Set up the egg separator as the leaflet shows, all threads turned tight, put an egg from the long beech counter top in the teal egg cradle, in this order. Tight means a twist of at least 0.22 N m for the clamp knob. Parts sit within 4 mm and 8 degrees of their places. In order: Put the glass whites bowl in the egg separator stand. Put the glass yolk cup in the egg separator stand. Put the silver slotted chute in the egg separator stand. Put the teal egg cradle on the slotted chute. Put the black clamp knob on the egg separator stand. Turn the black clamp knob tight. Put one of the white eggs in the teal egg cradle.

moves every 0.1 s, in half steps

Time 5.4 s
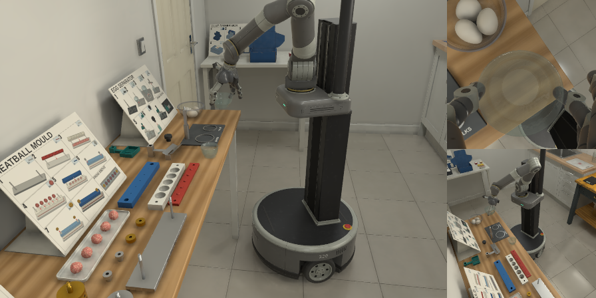C527 R493649680477594524572500570102t500433676i530600674m500558678r470600674e574535608

R539462426499462494500e592530452
R536466417496456495500e595520474
R521478413496450495500
R504492412496446495500
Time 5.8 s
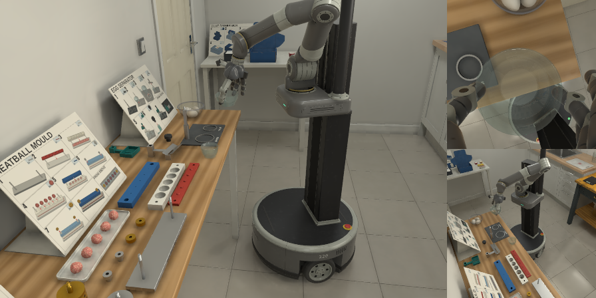C527 R500642662474595515545499589099t500434676i530598675m500556678r470598675e595538602

R483498409497446498500
R468500410497446500500
R455502410496450502500t500513501i500498500m500482499r500498500e482458554
R444506415496454502500e460460553
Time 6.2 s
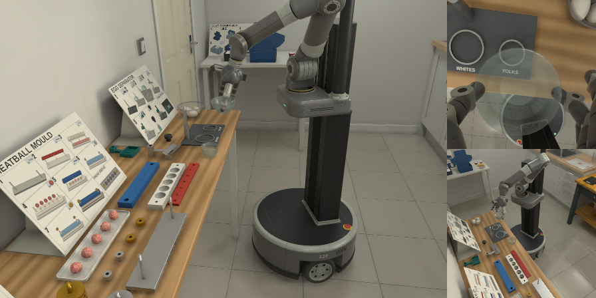C527 R494642642471596502506500600100t500433676i530597675m500556678r470597675e597531612

R439512418498460503500e446470542
R437518422498464506500i500498501r500498501e435476536
R437520424498468506500e432486526
R438520430498472506500
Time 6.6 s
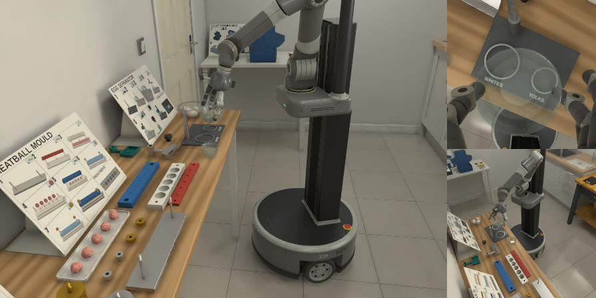C527 R480646624469595493478500598100t500433676i530595676m500556678r470595676e583527618

R448522443498478506500
R461526455498482503500
R477526475498488503500
R489526492
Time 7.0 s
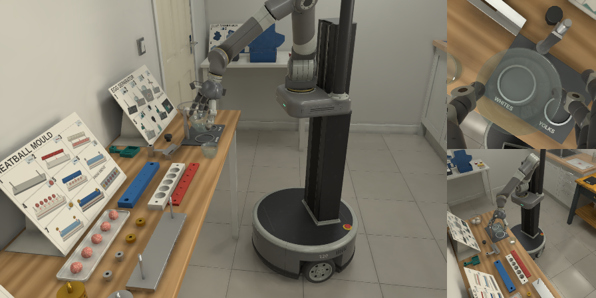C527 R471652614469594489464500593100t500433676i530594676m500556678r470594676e573529616

R500518500
R502508501
hold
hold
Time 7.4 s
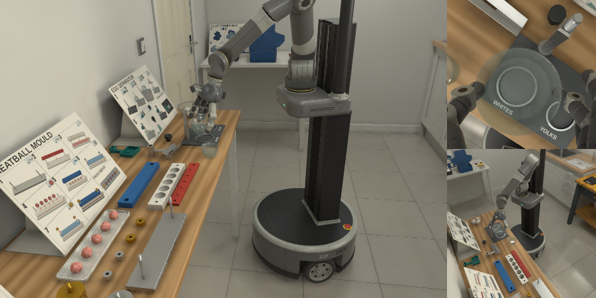C527 R471654614468594488464500593100t500433676i530594676m500556678r470594676e571529616

R506512499
R508524499
R506526499
R504520498
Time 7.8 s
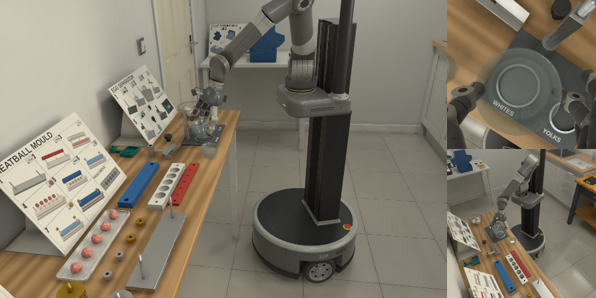C527 R472658614468594488464500593100t500433676i530594676m500556678r470594676e570530615

R503516500
R501514498
R500510500
hold
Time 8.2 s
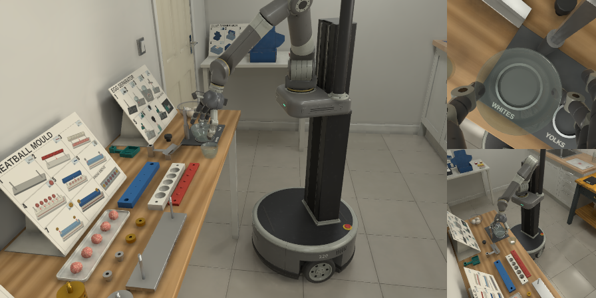C527 R472662613468594488464500593100t500433676i530594676m500556678r470594676e568531615

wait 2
Rt500506500m500491500
Rt500501500m500499500
Rt500498500m500501500
Rt500497501m500502500
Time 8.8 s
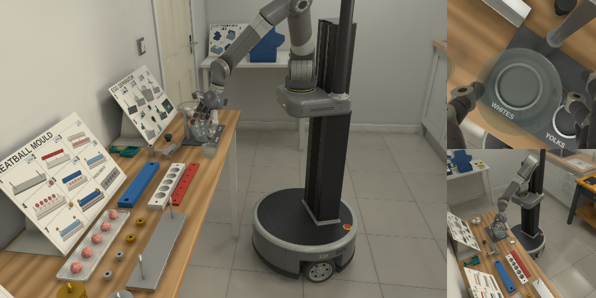C527 R472662613468594488464500593103t500432676i530594676m500558678r470594676e568531615

Rt500496501m500503500
Rt500490501i500509496m500512500r500509496
Rt500487500i500519490m500517500r500519490
Rt500491499i500523486m500513500r500523486
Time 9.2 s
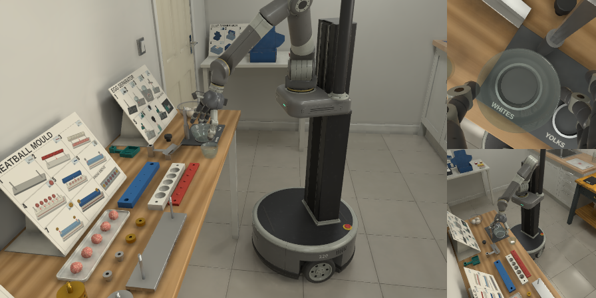C527 R472662613468594488464500593123t500422677i530603673m500569678r470603673e568531615

Rt500497499i500519487m500506500r500519487
Rt500502499i500511491
Rt500504499i500507494r500507494
Ri500503497r500504496
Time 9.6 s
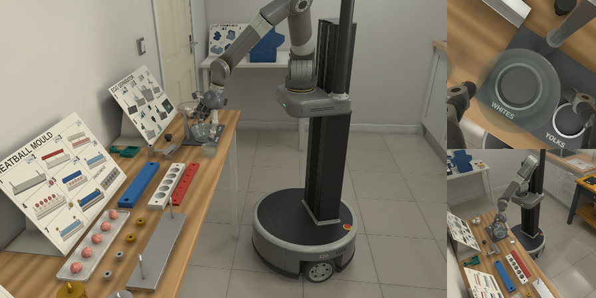C527 R472662613468594488464500593130t500421676i530619662m500575678r470622660e568531615

Ri500503497
Ri500505496r500504496
R500484500
R500456500
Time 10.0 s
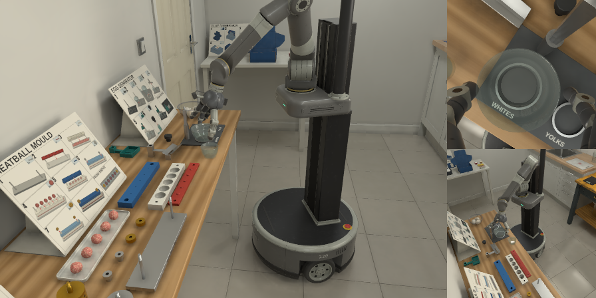C527 R472660614468594488464500593128t500423676i530621660m500575678r470621661e569530615

R502440501i500504496
R500440500
R498458499i500503497
R500482500i500503497
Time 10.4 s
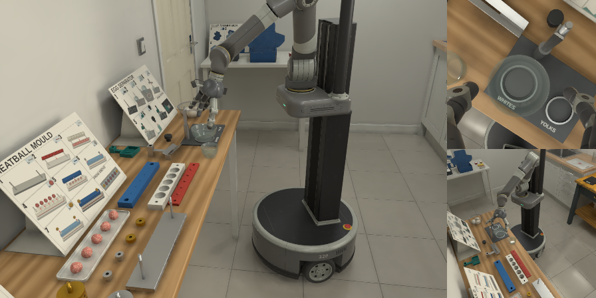C527 R472648614468594488464500593128t500423676i530621660m500575678r470621660e576527619

hold
hold
R518498499501494498500t500504500m500496500r500504497
R541496496501484498500t500505500e523482525
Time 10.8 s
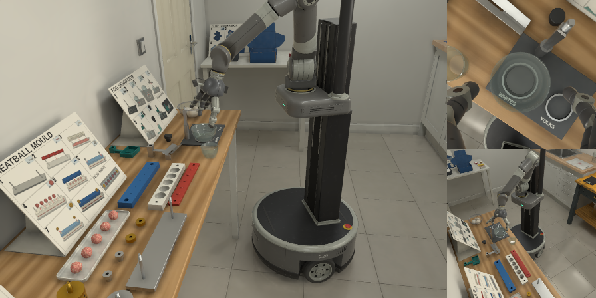C527 R475648613469594487461500592125t500425676i530621660m500573678r470623659e577526620

R563496493501474498500m500495500
R577494485501464498500t500503500m500495500
R568492464502450497500t500502500m500495500
R547492438501438496500t500502500m500496500
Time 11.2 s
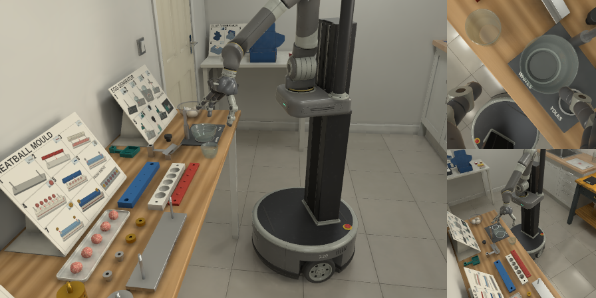C527 R490646607476595479433499574115t500429676i530621660m500567678r470625657e583519634

R509492419500440497500t500503500e476504499
R478492410498450499500t500501500m500499500e467520455
R461494410497460500500t500503501i500503497m500493501r500498501e458528440
R452496418497470500500t500502500i500504496m500499500r500500499
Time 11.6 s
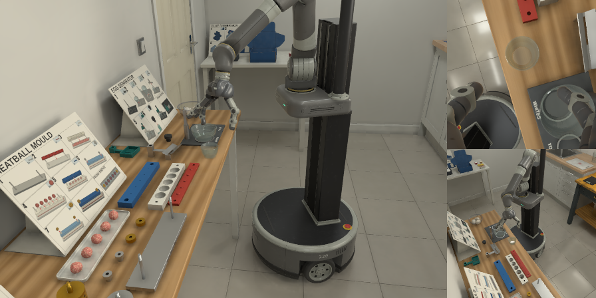C527 R487645590484595472412499548112t500430676i530621661m500565678r470624657e576522628

R458502433497478500500t500503500i500504497m500495500r500499500
R467510447494484501500t500501500i500503497m500503500r500502499
R479518469496492502500i500505496m500503500r500501500
R490524487497498500500
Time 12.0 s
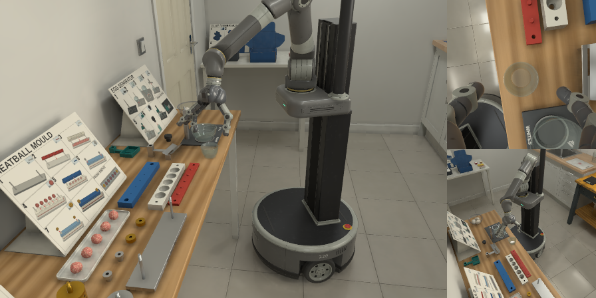C527 R479648578488594469407500536110t500432676i530624658m500565679r470625657e569528619

R498516496i500502498
hold
R499500502
hold
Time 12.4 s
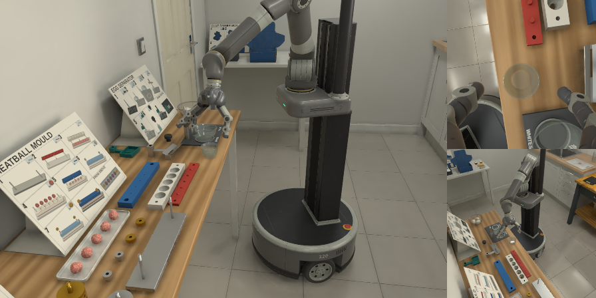C527 R479649578488594468407500536110t500432676i530625657m500565678r470625657e568529618

R498502499t500504500m500498500
R498514499t500513500m500489500
R498530496t500512500
R498542493t500509500m500489500
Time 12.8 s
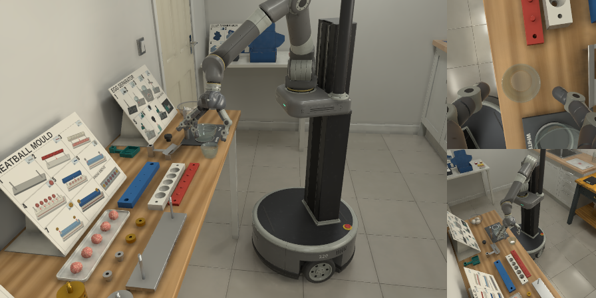C527 R479654577488594468407500536091t500442676i530625657m500556678r470625657e566530616

R496546492t500505500m500489500
R498542493t500504500m500489500e485522473
R498536496t500505500m500488500
R498530496t500507500m500488500
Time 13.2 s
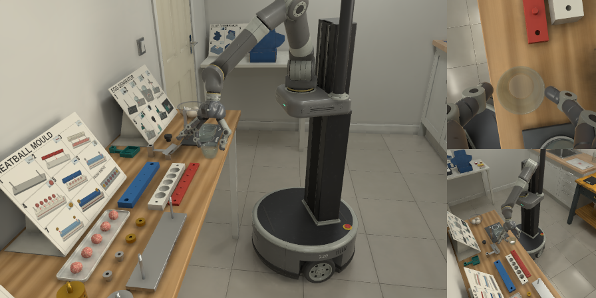C527 R478663575488594468407500536074t500446676i530625657m500544679r470625657e563535611

R498522496t500511500m500500499
R498512499t500511500
R500504500t500501500i500499501m500495499
Rt500501499i500495504m500483498r500496503
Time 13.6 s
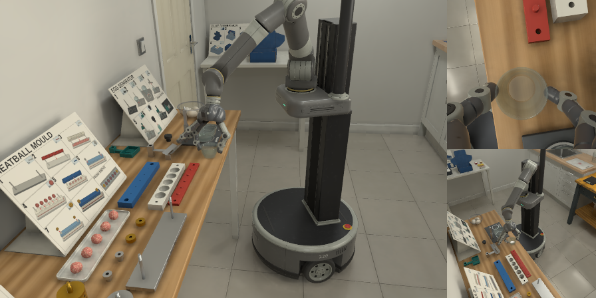C527 R478665575488594468407500536067t500453676i530624657m500543678r470624657e561536609

Rt500504499i500493506m500475496r500493506
Rt500509499i500492506r500493506
Rt500513498i500492506r500492506
R500498500t500514498i500492506r500492506
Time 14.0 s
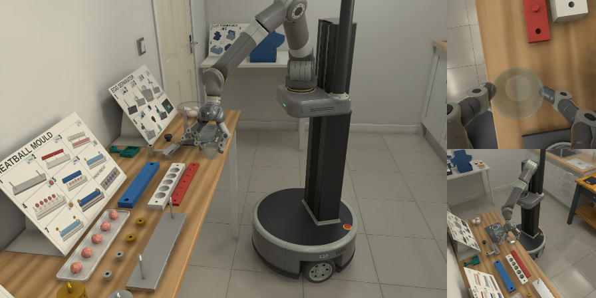C527 R478665575488594468407500536064t500450676i530615664m500537678r470615665e561536609

R502482504i500492505r500492506
R502462507i500492505r500492505
R508442516t500513499i500492505r500492505
R514428528500504500500i500492505r500493504
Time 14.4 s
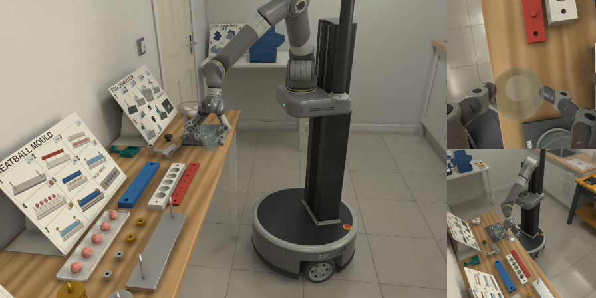C527 R479655577487594468407500537064t500450676i530606670m500537678r470606671e564532614

R522426550501508498500i500492504r500493504
R532430567503510500500i500492504r500494503
R537436573503512500500i500493504r500495503e553454583
R537442573501514498500e548458592
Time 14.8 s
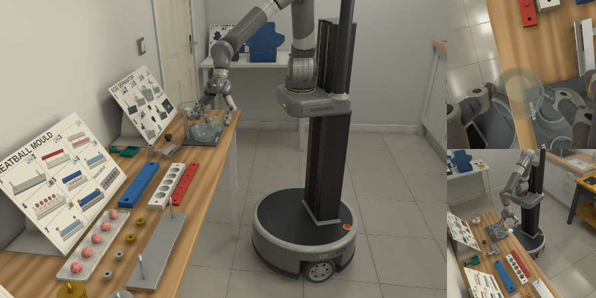C527 R486640592484594470411499545064t500450676i530597675m500537678r470599675e575521631

R526460558501512498500r500497501
R515480539502508497500
R511488528502506497500
R511488526503506500500r500498501
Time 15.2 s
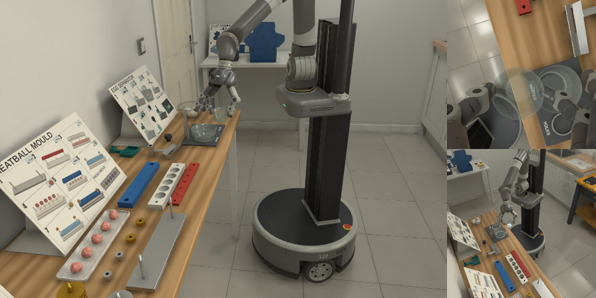C527 R490636600483594471413500550064t500450676i530595677m500537678r470596676e580516646

R511488528e498490566
R513488530501504498500e483490595
R511492531501508498500e470496618
R510494543501512498500e476504617
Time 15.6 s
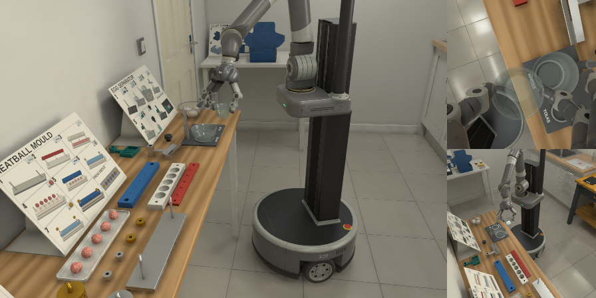C527 R492633608482594472416500555064t500450676i530595677m500537678r470595677e576514667

R509494554500516500500
R514496558500516500500
R503498572500522500500
R486502588500530500500
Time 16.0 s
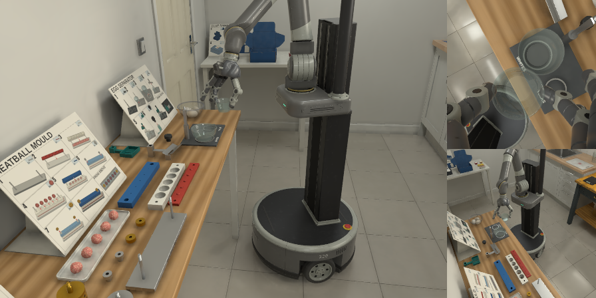C527 R493633623477594475426500568064t500450676i530595677m500537678r470595677e579516685

R471518581501528498500
R461538561501522498500e492490438
R458544541502518501500e483488404
R467534527502512501500
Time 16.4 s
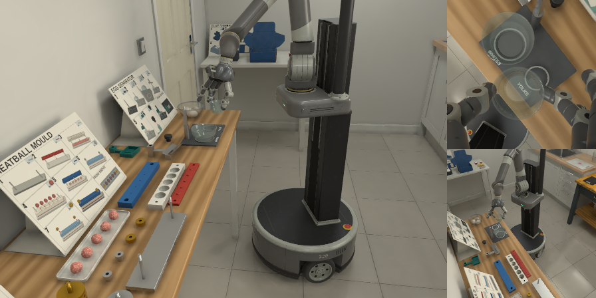C527 R485640636474594479438501579064t500450676i530595677m500537678r470595677e578515676

R477524520502508501500
R479518514500506503500
R479518511500506503500
R479520514
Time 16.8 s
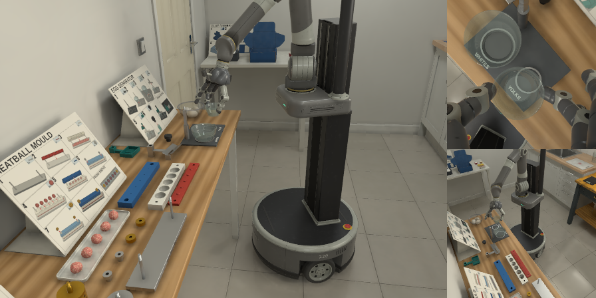C527 R481645639473594480442500581064t500450676i530595677m500537678r470595677e576515655

R479526517500506500500e472514434
R477534517500508500500e461520433
R476540515499506502500e454522448
R486538512499504502500e462516471
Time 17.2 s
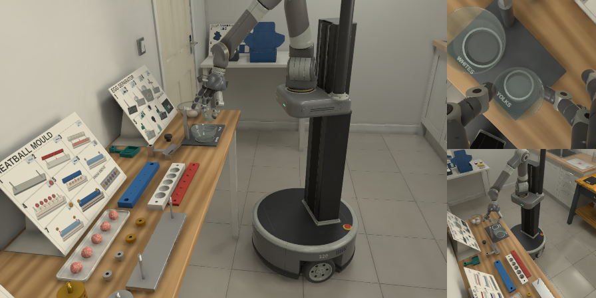C527 R476653642472594481446500584064t500450676i530595677m500537678r470595677e567520641

R498528506e477508487
R503512500e492502497
R501502498e502500501
Re502500501
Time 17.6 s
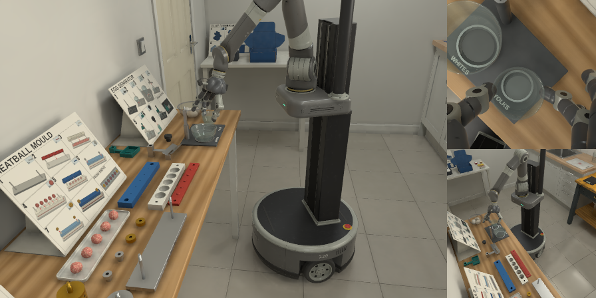C527 R476655642471594481446500584064t500450676i530595677m500537678r470595677e564521639

hold
R501502498
R500514497
R500524497
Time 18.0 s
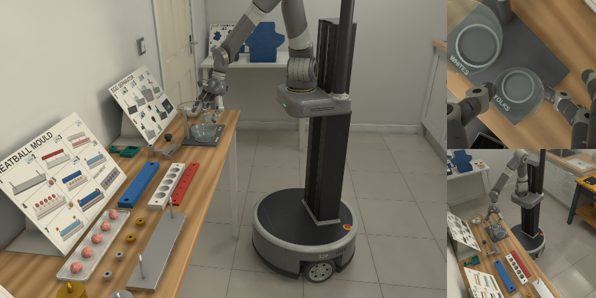C527 R476657642471594481446500584064t500450676i530595677m500537678r470595677e563521638

R501526498
R503522500
R502518501
R500514500
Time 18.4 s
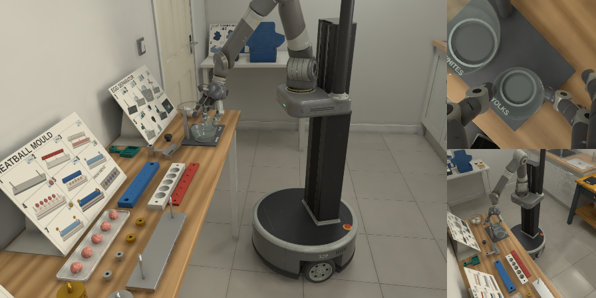C527 R476662642471594481446500584064t500450676i530595677m500537678r470595677e559523636

hold
hold
hold
R500500500
Rt500508499m500488498
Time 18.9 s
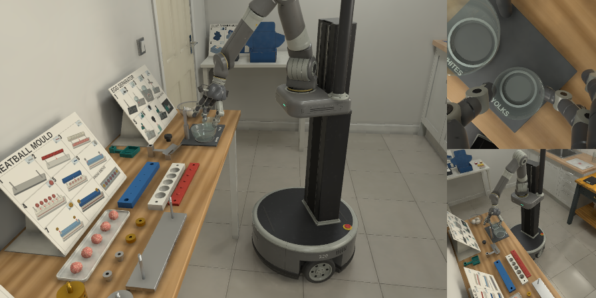C527 R476663642471594481446500584064t500450676i530595677m500537678r470595677e558523636

Rt500502500m500497500
Rt500499500m500501500
Rt500497500m500502500
Rt500496500m500503500
Rt500495500i500504498m500506500r500504498
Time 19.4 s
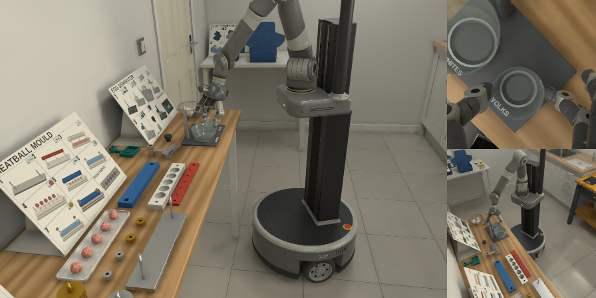C527 R476663642471594481446500584070t500447676i530595677m500541678r470595677e558523636

Rt500493500i500516491m500512500r500516491
Rt500496500i500520488r500520488
R500492500t500500501i500520487r500519487
R500466500t500503500i500515489r500515489
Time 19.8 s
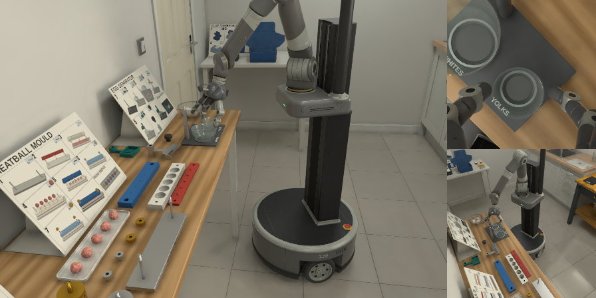C527 R476661642471594481446500584085t500443676i530616664m500551678r470615664e558523636

R500444500i500510492r500510492
R502438501t500502499i500506495r500506495
R500450500r500504497
R498474499i500502498
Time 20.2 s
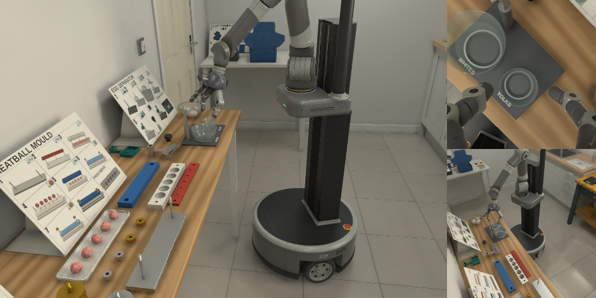C527 R476650642471594481446500584083t500446676i530623658m500552678r470623658e568519643

hold
hold
R499500502
R498494499t500505500m500495499
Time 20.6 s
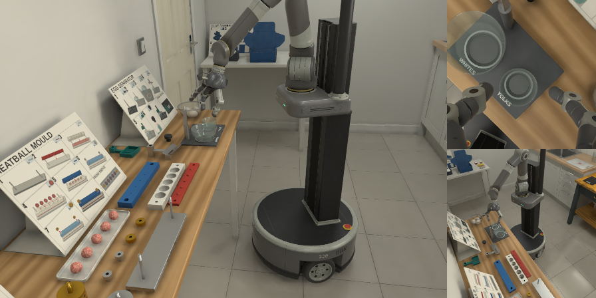C527 R476649642471594481446500584083t500446676i530624657m500552678r470625657e569519643

R493480490502504501500
R486464482502506501500t500505500m500495500
R478444473500508500500t500505500m500495500e527500485
R471430465500512500500t500505500
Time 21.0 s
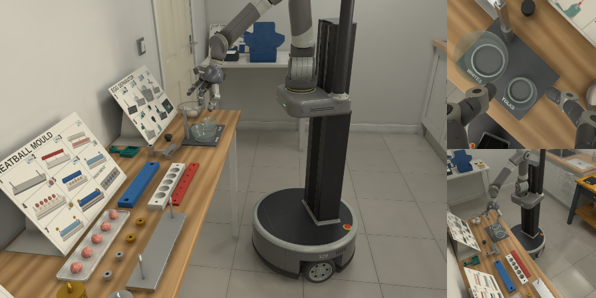C527 R472639637470594483451500587071t500451676i530624657m500546678r470625657e573518642

R466420459502514501500i500499501m500494500r500499501
R466418456502514501500t500501500i500501500m500499500r500500499
R461420453500516500500t500503500i500500501m500495500r500499500
R454432445499518502500t500501500i500501500m500501500r500501499
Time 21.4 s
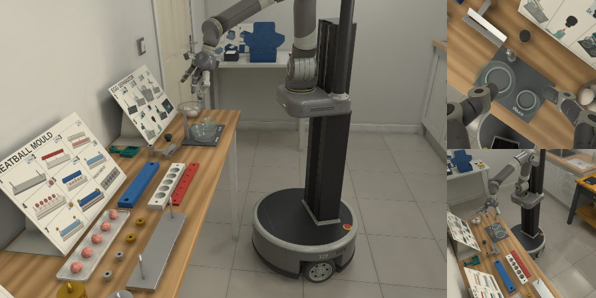C527 R464621627467594488462499592064t500454676i530625656m500542678r470623657e578520633

R442454434500522503500
R437476424500526503500m500502500
R435492420499526504500
R435500420500526507500
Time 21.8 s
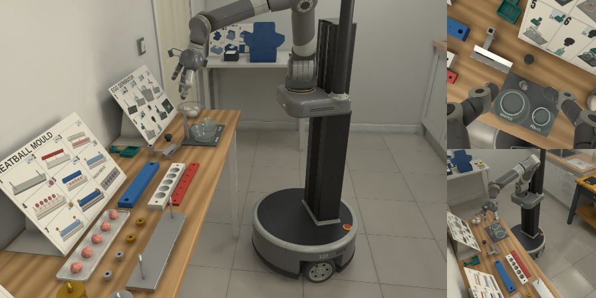C527 R450616611463593495481498598065t500455676i530625657m500543678r470625656e573531614

R435502420500526507500
R435510420498526506500
R439526426498524506500
R442544434497522508500
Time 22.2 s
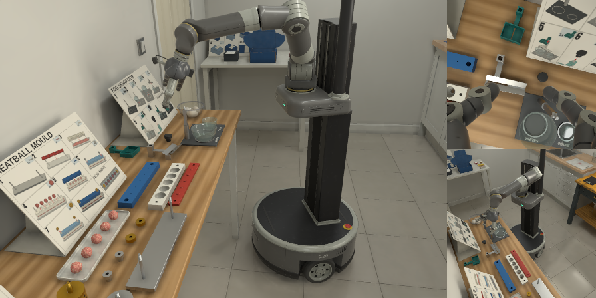C527 R436621594460592503501498600065t500455676i530625657m500543678r470625657e563547597

R449562441498518509500
R457574447498516509500
R462574454497514508500
R466568462498512506500
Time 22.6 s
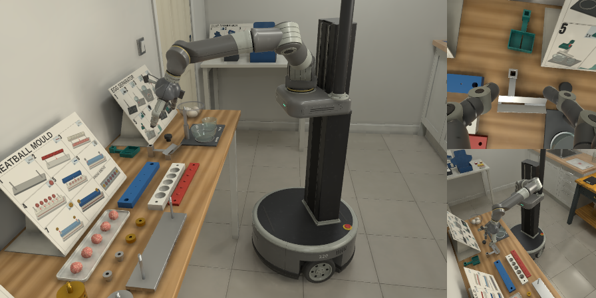C527 R426636582457590507514499599065t500455676i530625657m500543678r470625657e555563588

R472558471499510504500e478558476
R479548481498506503500e483546482
R486536492e490526493
R492524501
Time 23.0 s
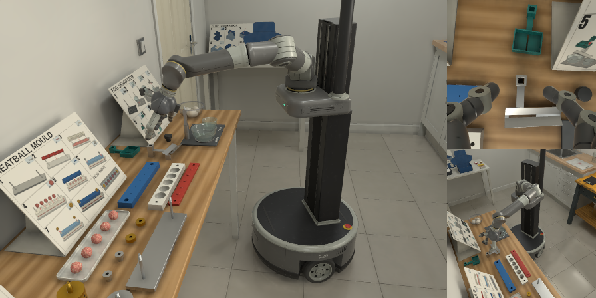C527 R422646579456589509518500598065t500455676i530625657m500543678r470625657e550574584

R498512503
hold
hold
hold
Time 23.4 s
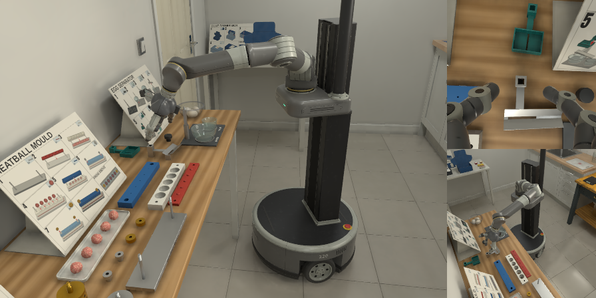C527 R422647579456589508518500598065t500455676i530625657m500543678r470625657e550574584

R494516501t500506500m500494500
R489532502t500512500m500488500
R488542503t500512500m500488500
R488542503t500512500m500488500
